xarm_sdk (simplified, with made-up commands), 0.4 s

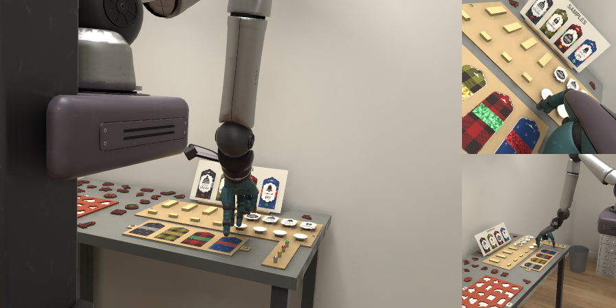R 493 -38 41, -8 -2 -100, 98 17 -9, 88, tips 15 -4 124, 24 98 127, 6 101 125, -10 41 66, -22 40 59. Base. Camera -393 -373 348, 92 36 -15, 37 -93 6
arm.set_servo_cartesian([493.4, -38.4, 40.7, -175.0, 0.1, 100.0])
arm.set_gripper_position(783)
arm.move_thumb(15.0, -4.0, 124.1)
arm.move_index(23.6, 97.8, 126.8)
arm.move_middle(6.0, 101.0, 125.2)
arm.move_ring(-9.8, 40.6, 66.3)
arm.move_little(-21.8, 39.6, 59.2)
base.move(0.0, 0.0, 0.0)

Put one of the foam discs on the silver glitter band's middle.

arm.set_servo_cartesian([520.5, -35.7, 48.3, -176.7, 0.0, 97.3])
arm.set_gripper_position(438)
arm.move_thumb(15.0, 19.0, 124.2)
arm.move_index(23.9, 79.7, 125.5)
arm.move_middle(6.0, 81.2, 125.2)
arm.move_ring(-9.8, 40.6, 66.4)
arm.move_little(-21.6, 39.6, 59.2)
base.move(0.0, 0.1, 0.0)
